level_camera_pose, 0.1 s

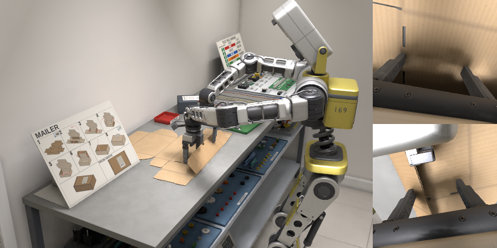R 87 799 1754, -4 100 2, -90 -4 43, 80. L 27 835 1640, -2 100 1, 47 0 88, 110. Base. Camera 1699, 0 38 92, 100 0 0
R522700689496600502410496543080 L507709660498600501547500588110 B500500500

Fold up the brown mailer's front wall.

R534698690496600503410495543080 L508715658498600497548504588110
